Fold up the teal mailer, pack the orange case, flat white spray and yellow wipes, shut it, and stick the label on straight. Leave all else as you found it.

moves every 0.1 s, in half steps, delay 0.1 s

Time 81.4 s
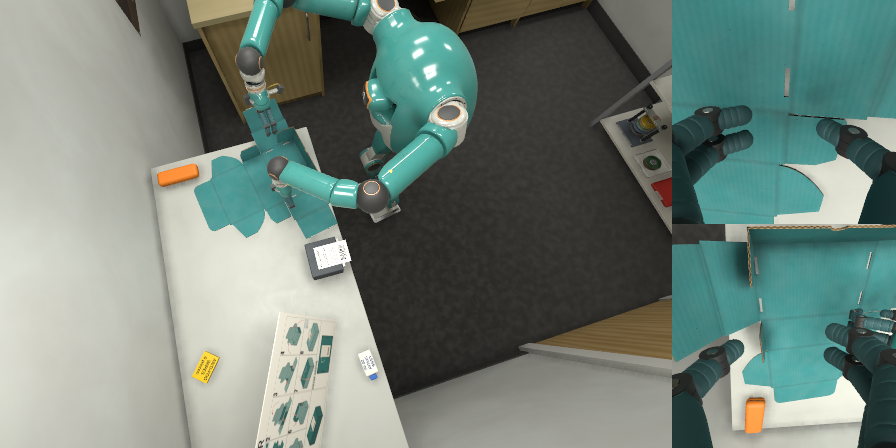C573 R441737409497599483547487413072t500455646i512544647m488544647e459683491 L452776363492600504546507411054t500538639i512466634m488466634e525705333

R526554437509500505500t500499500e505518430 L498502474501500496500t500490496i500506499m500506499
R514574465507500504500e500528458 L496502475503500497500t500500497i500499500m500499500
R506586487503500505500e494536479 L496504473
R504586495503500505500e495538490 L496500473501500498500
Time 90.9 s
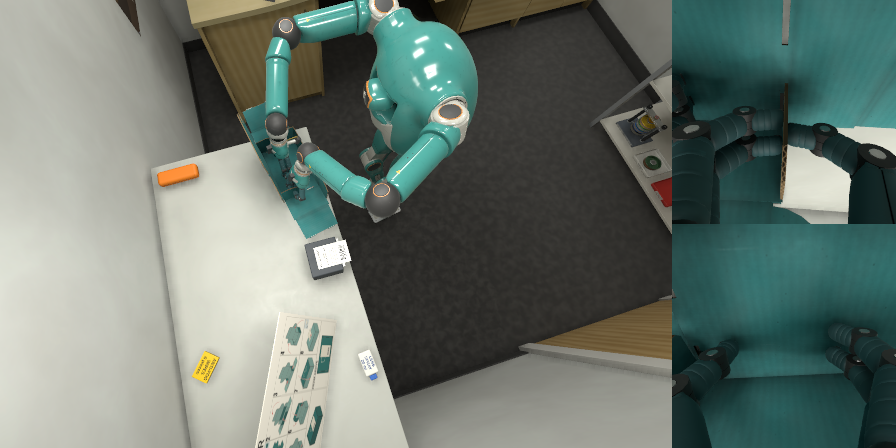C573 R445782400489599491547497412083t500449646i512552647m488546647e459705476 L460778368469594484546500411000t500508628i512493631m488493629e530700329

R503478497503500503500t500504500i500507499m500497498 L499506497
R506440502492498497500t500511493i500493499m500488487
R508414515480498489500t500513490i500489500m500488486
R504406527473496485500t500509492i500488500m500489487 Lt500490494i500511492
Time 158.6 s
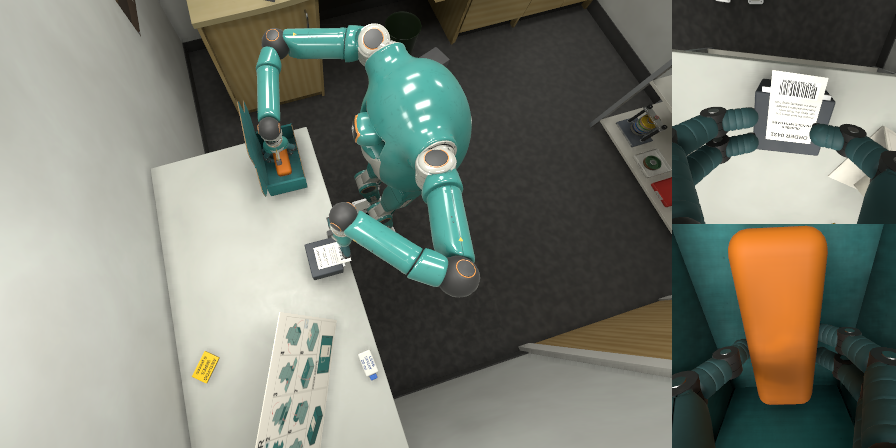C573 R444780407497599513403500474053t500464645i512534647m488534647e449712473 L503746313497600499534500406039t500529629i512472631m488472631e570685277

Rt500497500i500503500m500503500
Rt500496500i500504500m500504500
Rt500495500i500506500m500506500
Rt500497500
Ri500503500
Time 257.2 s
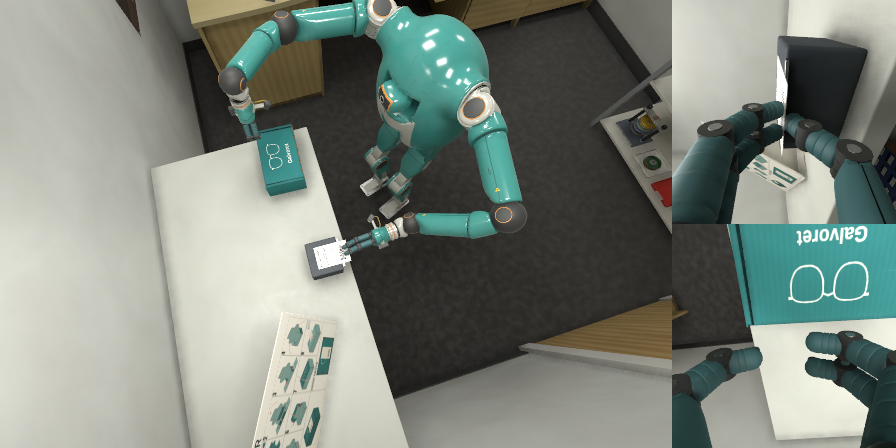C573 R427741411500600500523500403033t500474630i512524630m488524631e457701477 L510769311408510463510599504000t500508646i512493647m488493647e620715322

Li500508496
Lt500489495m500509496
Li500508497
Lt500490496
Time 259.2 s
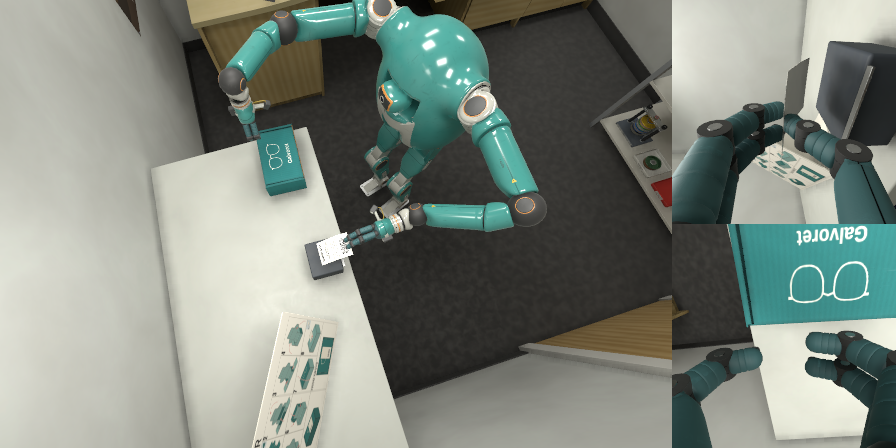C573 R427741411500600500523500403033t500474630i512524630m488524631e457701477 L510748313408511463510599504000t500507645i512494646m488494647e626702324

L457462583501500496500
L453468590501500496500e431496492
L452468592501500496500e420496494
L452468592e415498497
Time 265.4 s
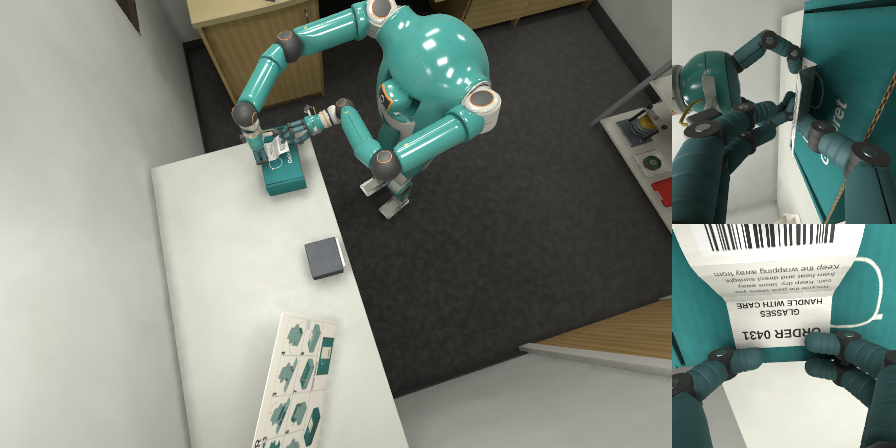C573 R430766401500600499523499403032t500475630i512524631m488524631e459712470 L454754408410527465526596507016t500519645i512486646m488486647e537718363

L496498499t500499500
Ri500506503 Lt500505500i500494500m500494500
L502500501t500506500i500493500m500493500
Rt500498501 L508502501t500507500
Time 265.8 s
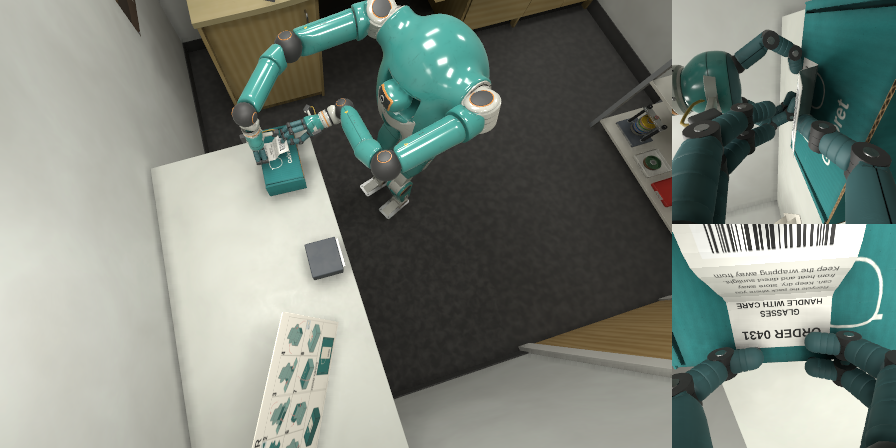C573 R430766401500600499523499403032t500475630i512524631m488524631e459712470 L454754409410527465526596507023t500522645i512482646m488482647e537718363

Rm500504502 L518502504
L526500505
L528500505t500498500e502496494
Ri500506503 L527500507t500503500i500494500m500494500
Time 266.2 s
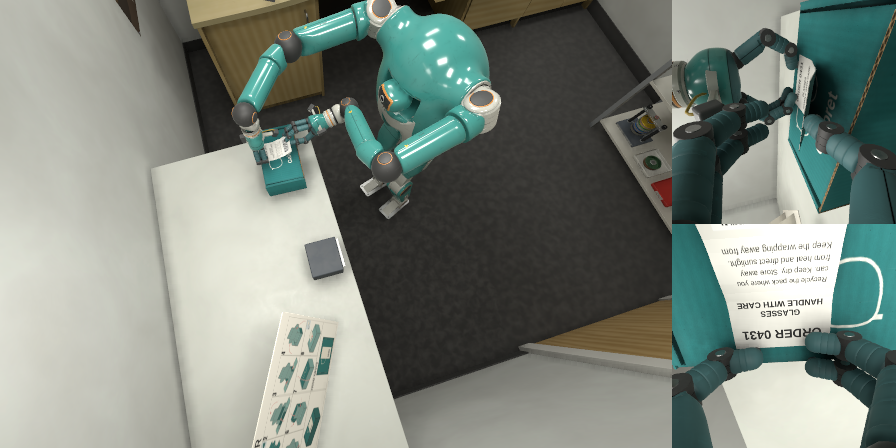C573 R430766401500600499523499403032t500475630i512524631m488524630e459712470 L459754409410527465526596507030t500526645i512479647m488479647e538719363

L529498508i500493500m500493500
Ri500507503 L534496501t500502500i500495500m500495500
L534492475t500508500i500490500m500490500
L531490445i500492500e530482449
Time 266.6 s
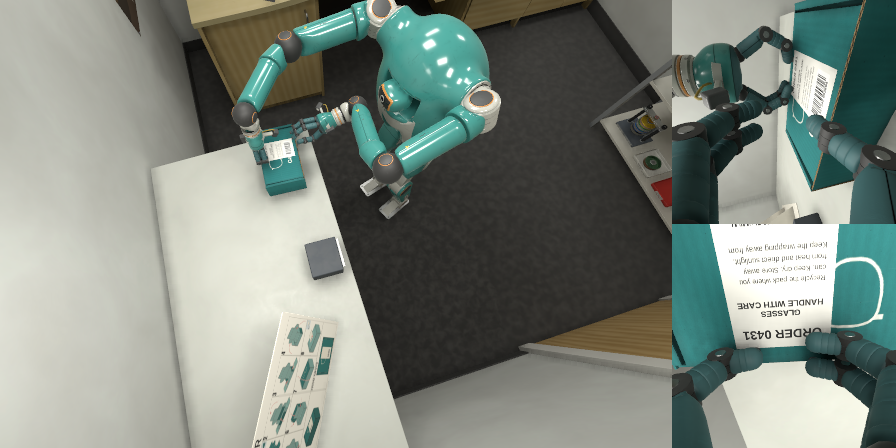C573 R429766402500600499523499403033t500475630i512525630m488525630e459712470 L467753409410527465526596507040t500529646i512472647m488472647e540718359

L526488418e546472431
Rt500497501 L523488402e560472421
L522488398e571472421
L522490398e577472427
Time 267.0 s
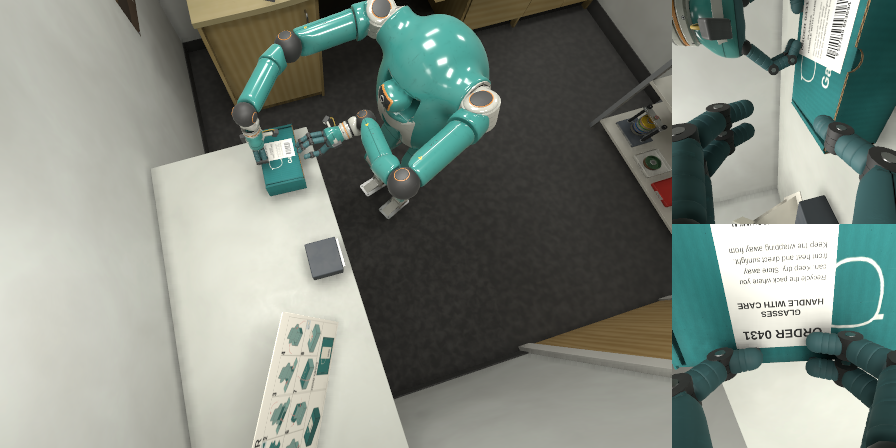C573 R429766402500600499523499403033t500474629i512525630m488525630e459713470 L473750389410527465526596507052t500535645i512466647m488466647e552712343

Rt500498501i500506504m500503503 L519488399e583468435
L519490405e580472445
L512494441
L503500480501500498500
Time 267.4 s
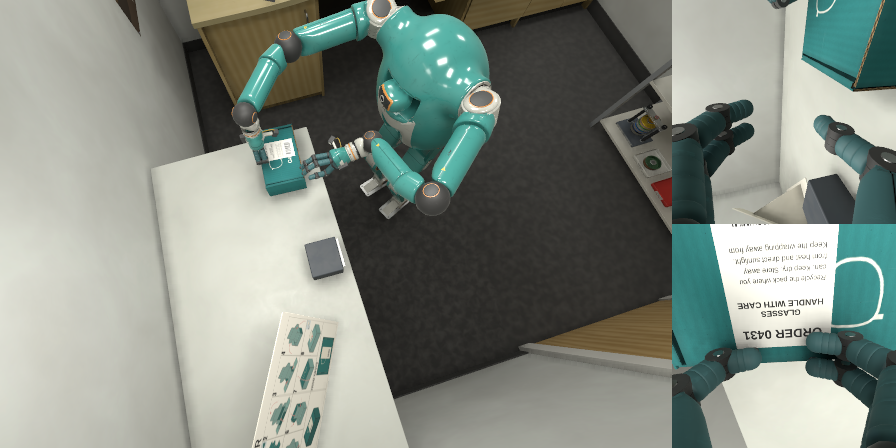C573 R430766402499600499523499403034t500473630i512525630m488525630e459713470 L477748370410527465526596507052t500535645i512466647m488465647e568707331

hold
hold
Rt500500501
hold
L496502499
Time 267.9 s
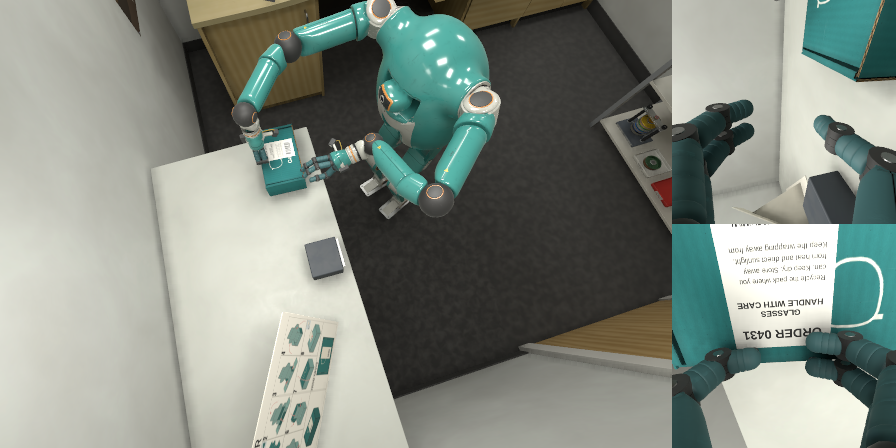C573 R429766402499600499523499403034t500473630i512525631m488525631e459713470 L477748370410527465527596507052t500535645i512466647m488465647e568706331

hold
R500516500t500501500 L496502499
hold
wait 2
R500502500t500498500i500508503m500506502
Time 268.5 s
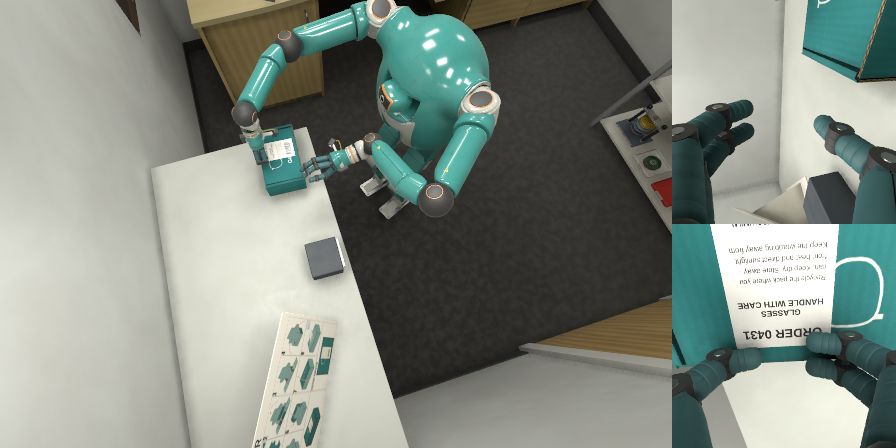C573 R429766402499600499523499403033t500474630i512525631m488525631e459713470 L477748370410527465527596507052t500535645i512466647m488465647e568707331

R504490501i500509503
R520488503
R533496507i500502500m500500499
R525514506i500496498m500497499
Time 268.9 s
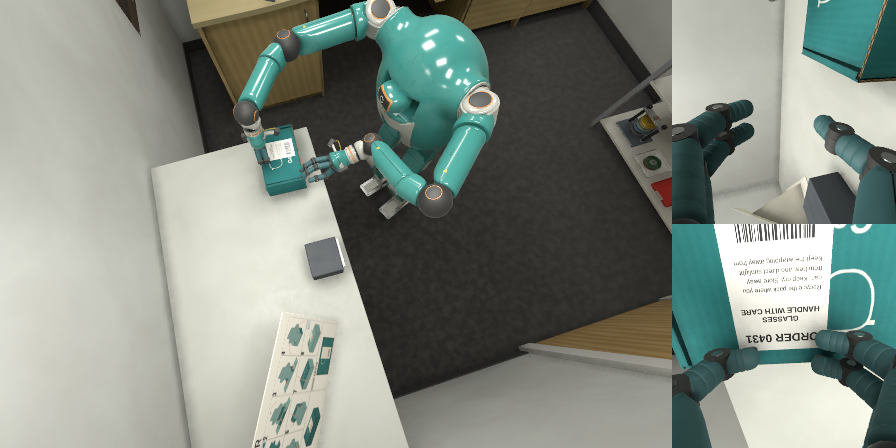C573 R433764402499600500523500403042t500472630i512533634m488530632e458712473 L477748370410527465527596507052t500535645i512466647m488465647e568706331

R509526503i500494497m500497498
R502520501
Ri500496499m500499500
Ri500499500
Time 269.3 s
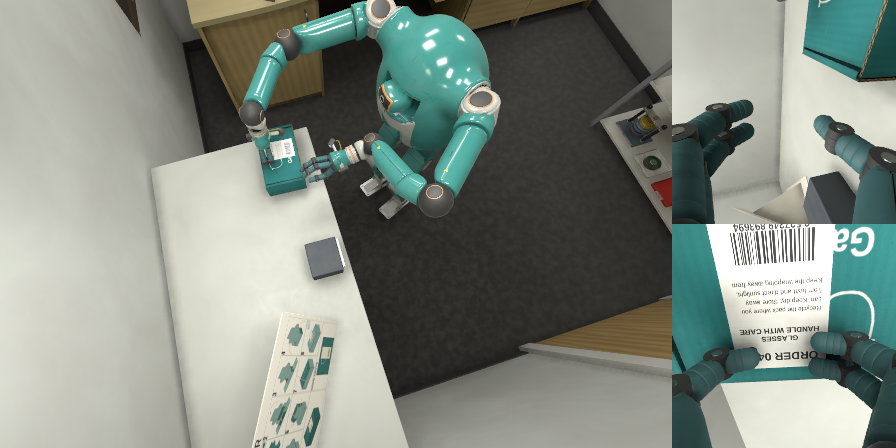C573 R435766402499600499523499403037t500472629i512527630m488527630e458713473 L477748370410527465527596507052t500535645i512466647m488465647e568706331

R499510504t500503498i500497499m500497499
R499498504t500507497i500495498m500494498
R505486504t500508497i500494498m500493498
R533484507t500498501i500501501m500502501
R559496514m500504502
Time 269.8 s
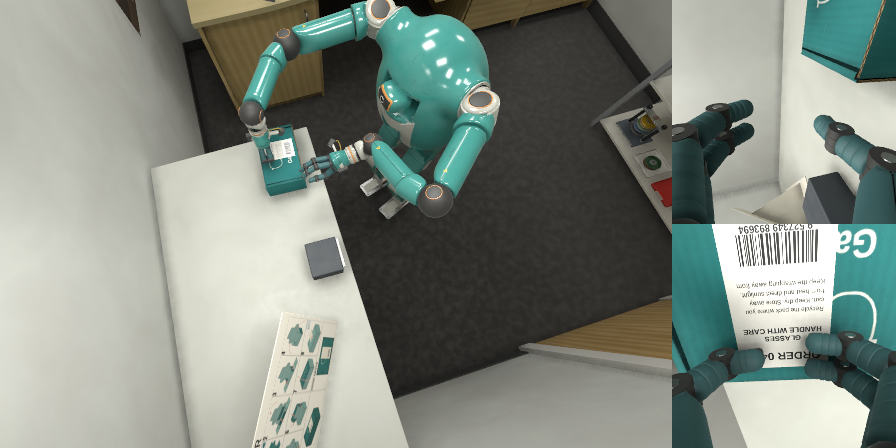C573 R436764403500600500523500403026t500479627i512522628m488522628e457713475 L476748370410528465527596507052t500535645i512466647m488465647e568706331

R542516512i500504502e497506522
R513524504t500497501
R500520500
hold
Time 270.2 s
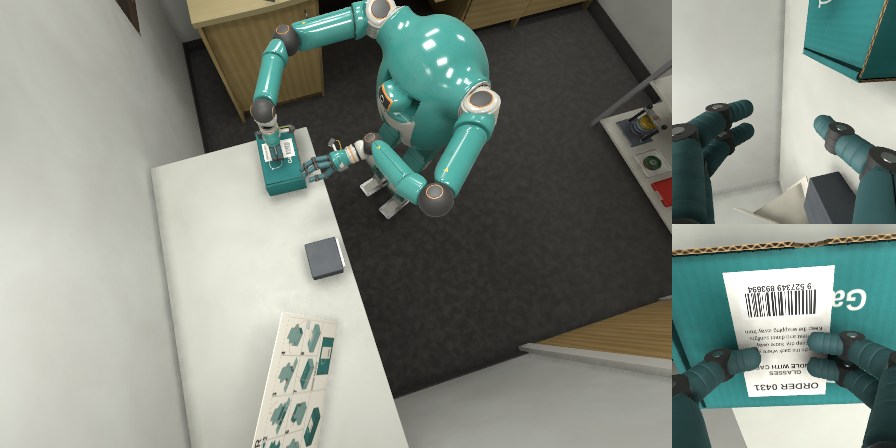C573 R443767405499600500523500403035t500473629i512526630m488525629e457714478 L477748370410527465527596507052t500535645i512466647m488465647e568706332

Rm500501502
R500506500m500502502
R500496500t500500501i500502501
R506484502
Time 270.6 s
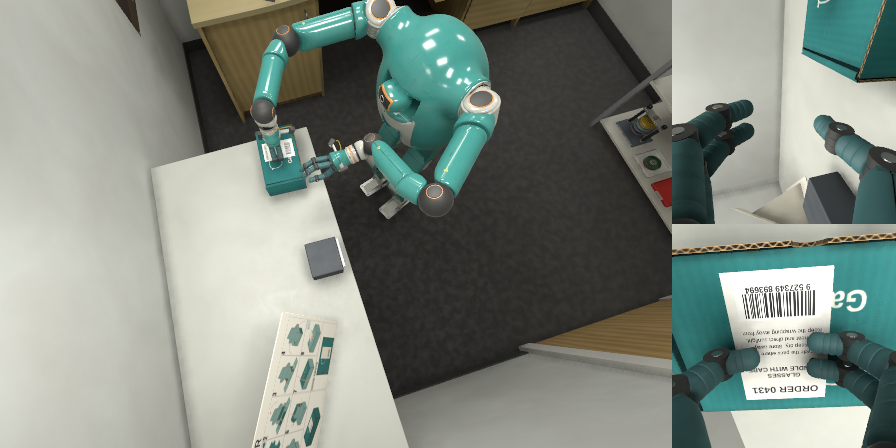C573 R443766405500600500522500403036t500472629i512526630m488526630e457714478 L477748370410528465527596507052t500535645i512466647m488465647e568706331

R533484509i500501501m500502502
R559494514m500501500
R543514510m500499500
R514524503i500499500m500499499
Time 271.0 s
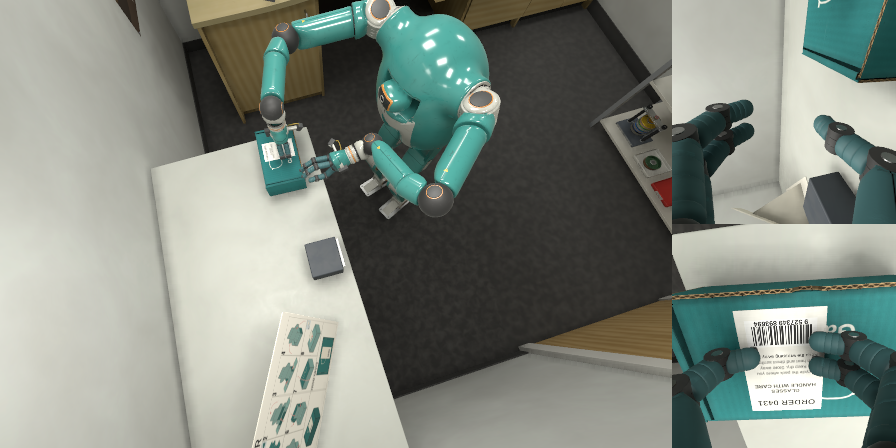C573 R452765407499600500523500403038t500472630i512527631m488527631e456714480 L477748370410527465527596507052t500535645i512466647m488465647e568706331

R502520501
hold
R499508502
R499504502t500497500i500503500m500504501
R499490502i500504500
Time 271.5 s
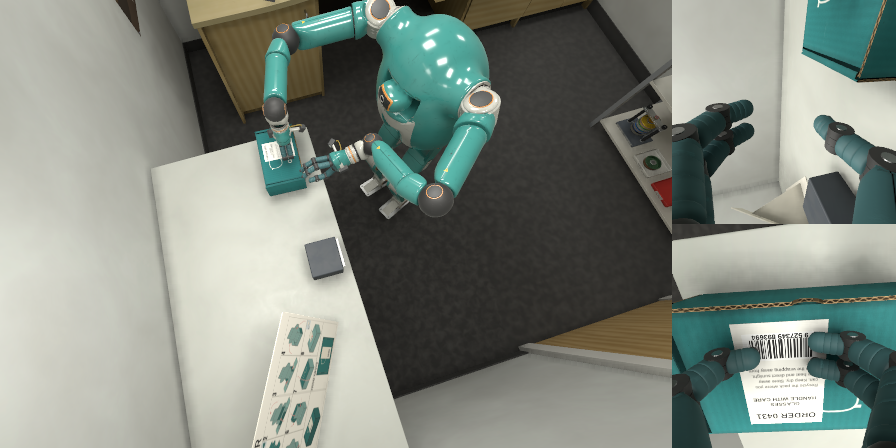C573 R452767407500600500522500403036t500473630i512526630m488526630e456715481 L477748370410528465527596507052t500535645i512466647m488465647e568706331

R498468506499500502500t500495500i500506500m500506501
R501438522497500508500t500494502i500507503m500507503
R506424544497500514500m500505503
R506434570498500512500t500497502i500503503
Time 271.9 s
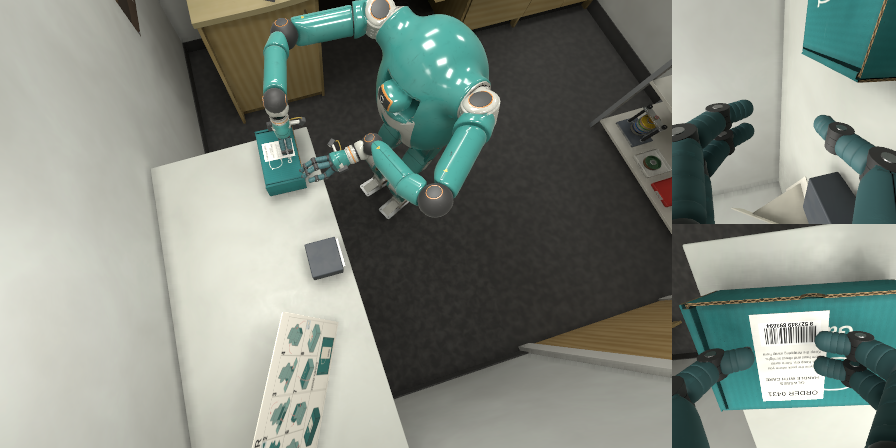C573 R452757410496600498522499403049t500467631i512533632m488533632e456712483 L477748370410528465527596507052t500535645i512466647m488465647e568706331

R505454590499500508500e495466589
R504464601501500504500e500468599
R504466601499500504500
R504468601499500504500
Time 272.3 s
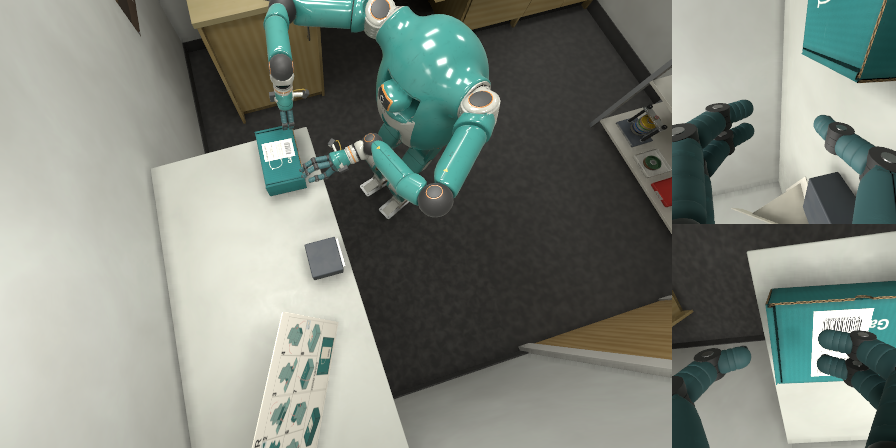C573 R454746433488599497523499403053t500465632i512535634m488535634e455703508 L477748370410528465527596507052t500535645i512466647m488465647e568707331

R506468595501500504500
R504480558
R501494517
hold
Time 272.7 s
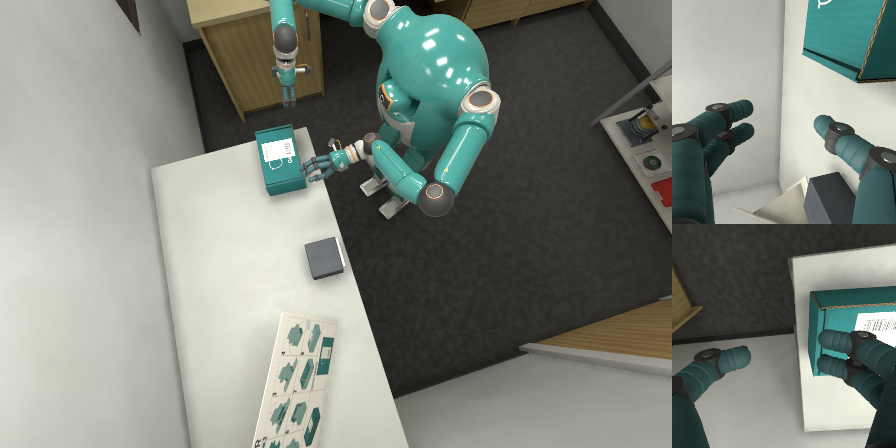C573 R454741446486599497523500403053t500465632i512535634m488535634e459698521 L477748370410528465527596507052t500535645i512466647m488465647e568706331

hold
hold
hold
R499502502
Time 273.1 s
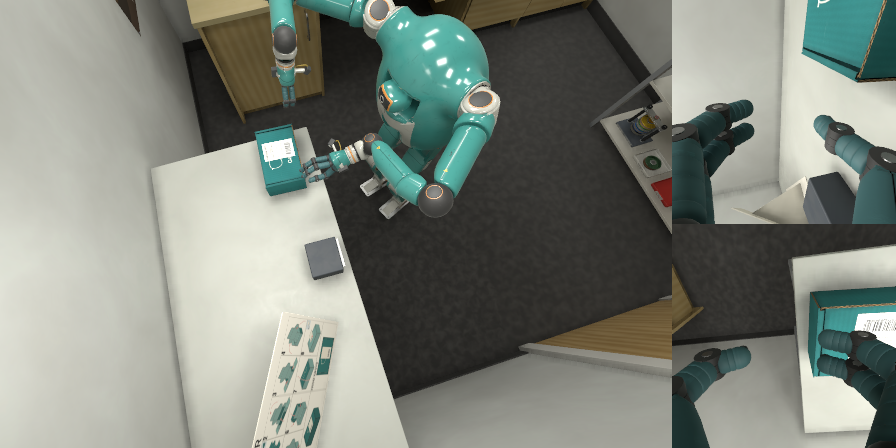C573 R454741446486599497523500403053t500465632i512535634m488535634e459698520 L477748370410528465527596507052t500535645i512466647m488465647e568706331

hold
hold
hold
hold
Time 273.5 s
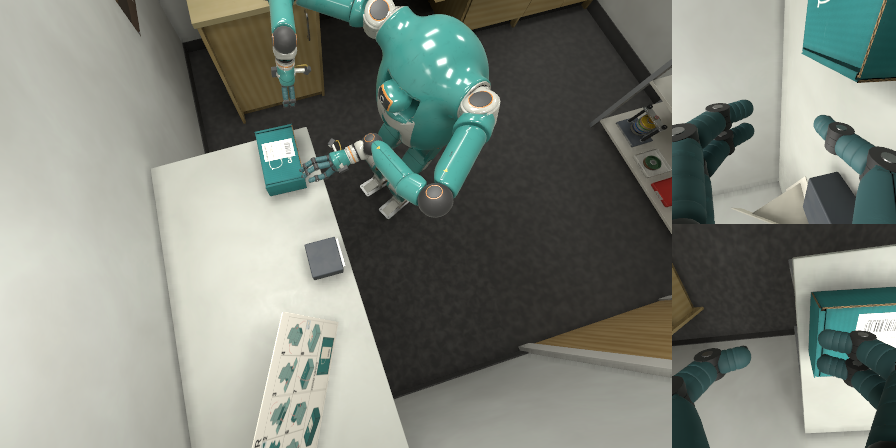C573 R454741446486599497523500403053t500465632i512535634m488535634e459698521 L477748370410528465527596507052t500535645i512466647m488465647e568706331

hold
hold
hold
hold
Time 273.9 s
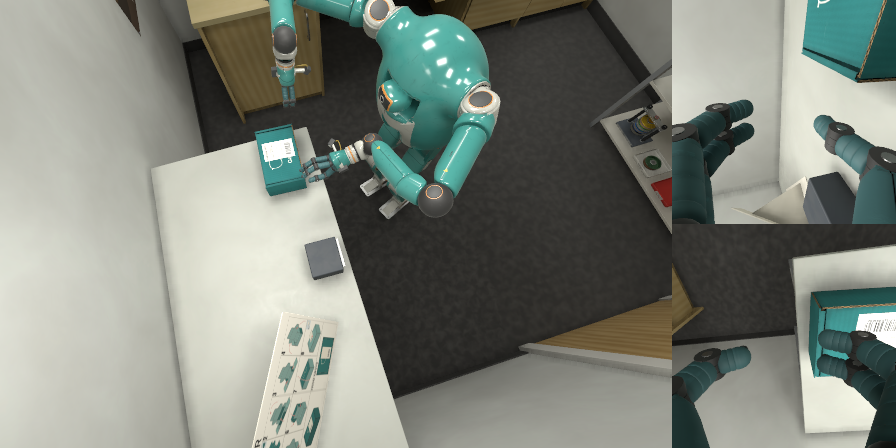C573 R454741446486599497523500403053t500465632i512535634m488535634e459698521 L477748370410528465527596507052t500535645i512466647m488465647e568706331

hold
hold
hold
hold
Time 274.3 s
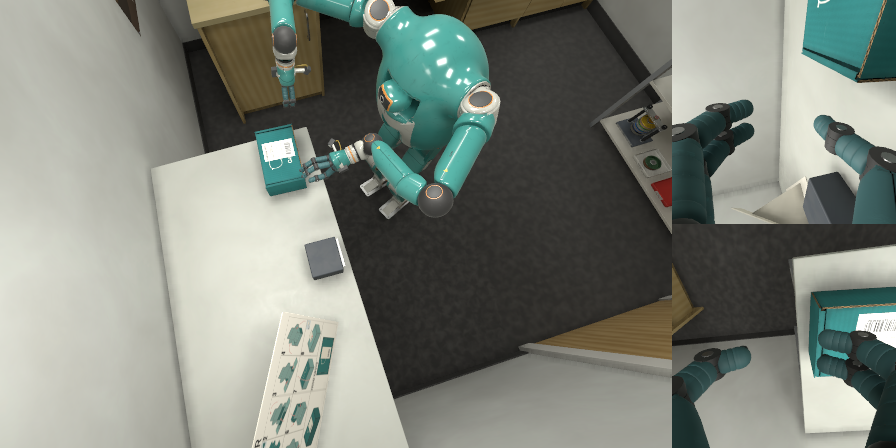C573 R454741446486599497523500403053t500465632i512535634m488535634e459698521 L477748370410528465527596507052t500535645i512466647m488465647e568706331

done
